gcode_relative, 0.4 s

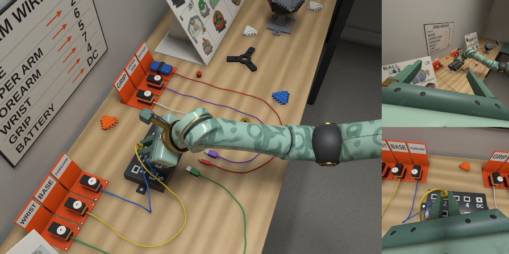R 698 -139 96, 70 0 -72, 22 -95 22, 14. L 454 296 404, 65 -72 -24, -76 -63 -18, 110. Base. Camera 392 231 826, 25 -52 -82, -92 -39 -4

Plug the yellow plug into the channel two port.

T1 G91 G1 X6.7 Y-1.8 Z-21.3 A11.0 B1.1 C-10.7 S0.0
